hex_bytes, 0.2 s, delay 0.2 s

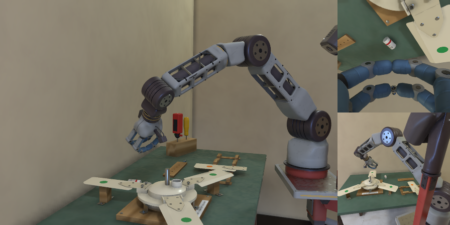R -91 270 1147, -24 79 57, -77 20 -60, 0, tips 18 -8 130, 18 5 130, -18 11 130, -18 -12 130. Base. Camera 1264, 0 13 99, 100 0 0

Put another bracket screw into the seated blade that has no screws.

87B8637408577483D4FFF800800800800800800800800800800800800800800800
